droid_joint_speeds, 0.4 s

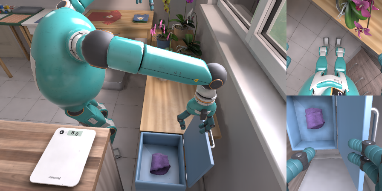R joints 64 126 -77 84 123 -74 6, 264 -680 990, 0 2 -100, 82 -57 -2, 48, tips 0 -37 146, 12 28 147, -12 28 147. L joints 129 35 -62 72 -68 113 -16, 439 -9 1220, 0 0 -100, 0 -100 0, 126, tips 0 75 145, 12 -74 147, -12 -74 147. Torso joints 453. Base. Camera -74 -920 1505, 35 64 -69, 87 -49 -1

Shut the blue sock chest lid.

[0.07, -0.69, 0.31, -1.05, -0.29, -0.44, -0.20, 0.74, 0.000, 0.011, 0.000, 0.000, -0.006, 0.000, 0.000, -0.008, 0.000, 0.00, 0.00, 0.00, 0.01, 0.00, 0.00, 0.00, 0.00, 0.000, 0.000, 0.000, 0.000, 0.000, 0.000, 0.000, 0.000, 0.000, 0.000, 0.000, 0.000, 0.000]
